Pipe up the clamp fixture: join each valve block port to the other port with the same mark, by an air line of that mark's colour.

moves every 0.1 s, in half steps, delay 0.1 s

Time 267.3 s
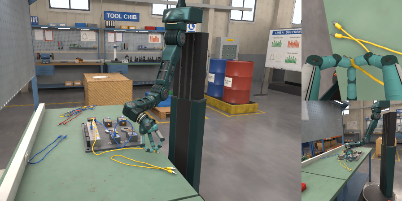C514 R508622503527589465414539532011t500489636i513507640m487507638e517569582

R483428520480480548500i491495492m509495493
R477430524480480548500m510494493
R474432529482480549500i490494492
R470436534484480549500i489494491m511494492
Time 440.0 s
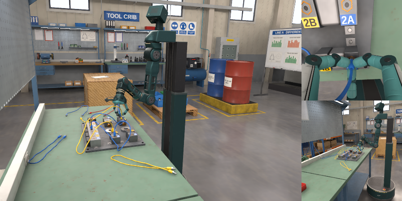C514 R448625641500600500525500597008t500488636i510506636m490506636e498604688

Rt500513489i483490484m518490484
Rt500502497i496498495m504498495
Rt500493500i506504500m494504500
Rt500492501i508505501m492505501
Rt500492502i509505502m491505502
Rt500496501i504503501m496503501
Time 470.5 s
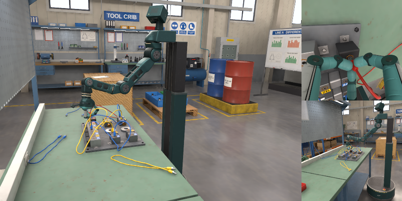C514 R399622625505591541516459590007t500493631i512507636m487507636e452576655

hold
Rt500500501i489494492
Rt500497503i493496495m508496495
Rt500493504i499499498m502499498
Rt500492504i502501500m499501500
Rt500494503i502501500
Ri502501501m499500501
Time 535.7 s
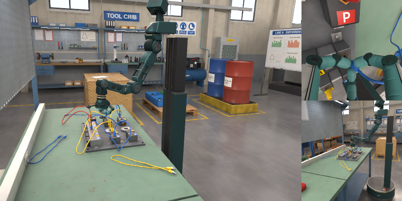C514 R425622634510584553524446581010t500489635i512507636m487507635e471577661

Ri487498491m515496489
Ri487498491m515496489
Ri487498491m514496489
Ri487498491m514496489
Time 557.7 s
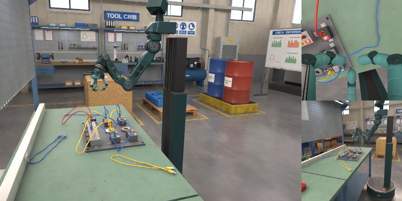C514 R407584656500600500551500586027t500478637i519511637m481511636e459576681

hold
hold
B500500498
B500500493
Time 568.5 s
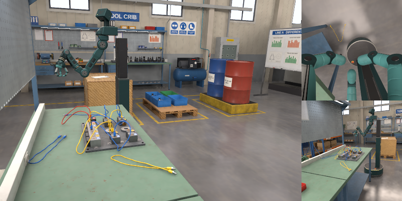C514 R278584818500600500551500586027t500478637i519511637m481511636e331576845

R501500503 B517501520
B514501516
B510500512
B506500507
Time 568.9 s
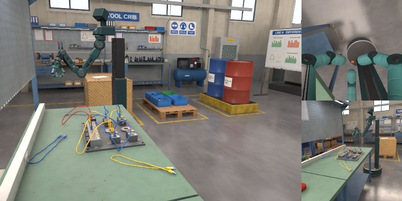C514 R275584808500600500545500590027t500478637i519511637m481511636e325576837

B502500504
hold
hold
hold
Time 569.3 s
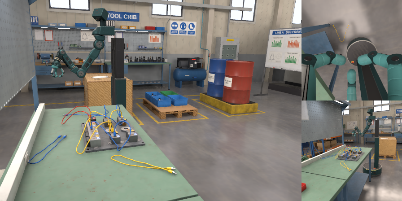C514 R274584807500600500544500590027t500478637i519511637m481511636e323576836

hold
hold
hold
hold
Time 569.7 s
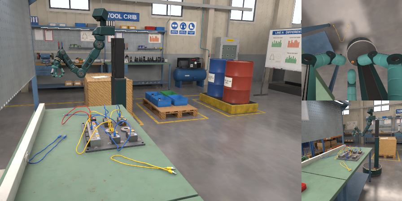C514 R274584806500600500544500590027t500478637i519511637m481511636e324576836

hold
hold
R500506500
R500512500e500512500
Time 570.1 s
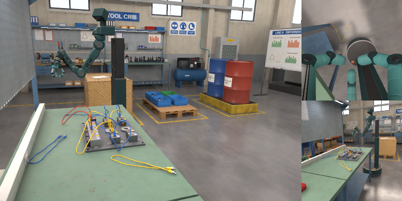C514 R274584806500600500544500590027t500478637i519511637m481511636e324576836

R500518500e498522499
R500524500e496526499
R500530500e498530499
R500536500e500536500
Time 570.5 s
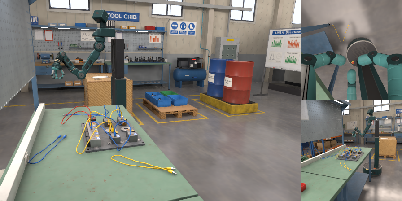C514 R274589806500600500544500590027t500478637i519511637m481511636e324580836

R500542500e502540501
R500548500e506544502
R500550500e506544502
R500544500e502542501
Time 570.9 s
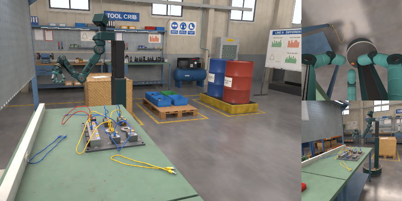C514 R274599806500600500544500590027t500478637i519511637m481511636e324589836

R500540500e500540500
R500538500e498540499
R500542500e500542500
R498542499e500542500
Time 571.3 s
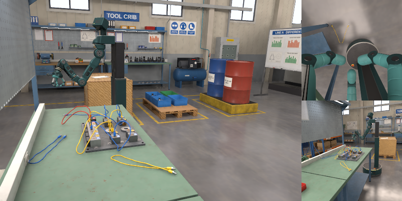C514 R274608807500600500544500590027t500478637i519511637m481511636e325598836

R500538500e498540499
R500538500e498540499
R500542500e500542500
R500542500e500542500
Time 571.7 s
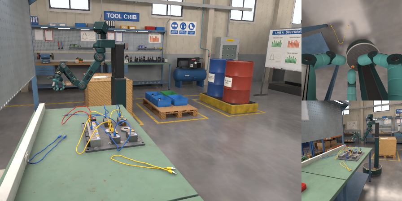C514 R274617806500600500544500590027t500478637i519511637m481511636e325607836

R500542500e500542500
R500540500e500540500
R500538500e500540500
R500538500e498540499
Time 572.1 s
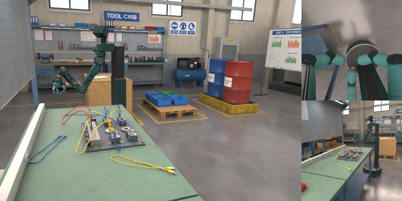C514 R274627806500600500544500590027t500478637i519511637m481511636e325616836

R500542500e500542500
R500542500e500542500
R500544500e502542501
R500542500e500540500
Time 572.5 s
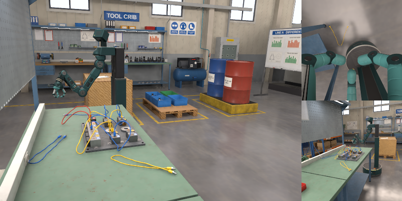C514 R274636806500600500544500590027t500478637i519511637m481511636e325626836

R500540500e500540500
R500538500e498540499
R500540500e500542500
R500540500e500540500
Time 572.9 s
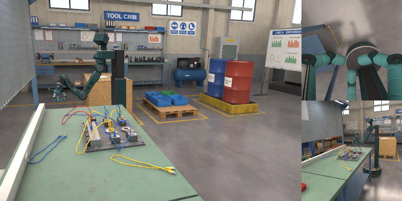C514 R274645806500600500544500590027t500478637i519511637m481511636e325635836

R500538500e500540500
R500540500e500540500
R500538500e498540499
R500542500e500542500
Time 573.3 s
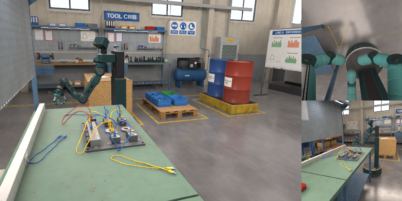C514 R274654806500600500544500590027t500478637i519511637m481511636e325643836

R500542500e502542501
R500542500e502542501
R500540500e500540500
R500540500e500540500
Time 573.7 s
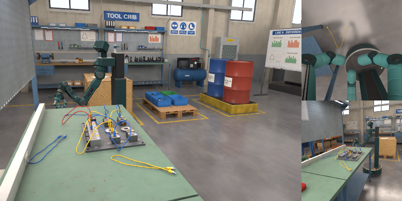C514 R274663806500600500544500590027t500478637i519511637m481511636e325653836

R500538500e498540499
R500540500e498540499
R500540500e500540500
R500540500e500540500
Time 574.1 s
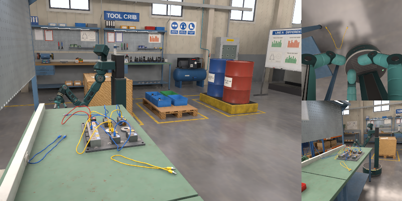C514 R274672806500600500544500590027t500478637i519511637m481511636e325662836

R500540500e500540500
R500538500e498540499
R500532500e494538498
R500526500e492532497
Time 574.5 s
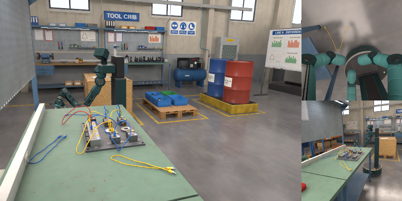C514 R274680806500600500544500590027t500478637i519511637m481511636e324670836

R500520500e496522499
R500512500e500514500
R500506500
hold
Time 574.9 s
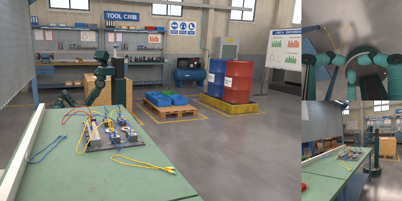C514 R274684806500600500544500590027t500478637i519511637m481511636e323676835

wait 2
R502502501
R502506501
R500514500e500514500
R500520500e498522499
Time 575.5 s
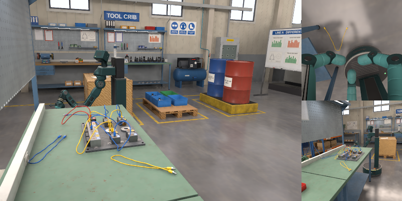C514 R274684806500600500544500590027t500478637i519511637m481511636e324676836

R500526500e498528499
R500532500e498532499
R500540500e500540500
R500546500e502544501
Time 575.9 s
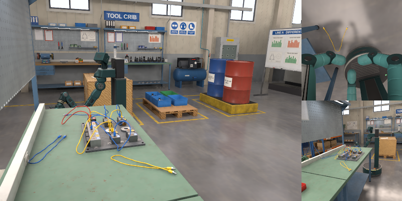C514 R274690806500600500544500590027t500478637i519511637m481511636e324682836

R500552500e506546502
R500552500e506546502
R500546500e504544501
R500542500e500542500
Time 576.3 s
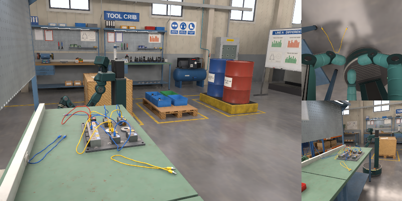C514 R274701806500600500544500590027t500478637i519511637m481511636e325692836

R498540499e498540499
R500540500e500540500
R500538500e500540500
R500540500e500540500
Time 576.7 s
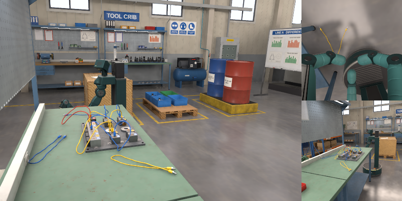C514 R274711806500600500544500590027t500478637i519511637m481511636e325701836

R500538500e498540499
R500540500e500540500
R500540500e500540500
R500540500e500540500
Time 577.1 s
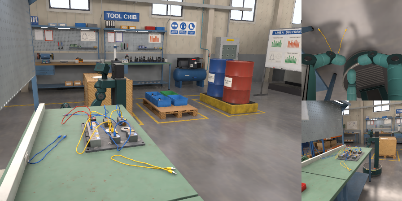C514 R274719806500600500544500590027t500478637i519511637m481511636e325710836

R500538500e498540499
R500542500e500542500
R500540500e500542500
R500542500e500542500
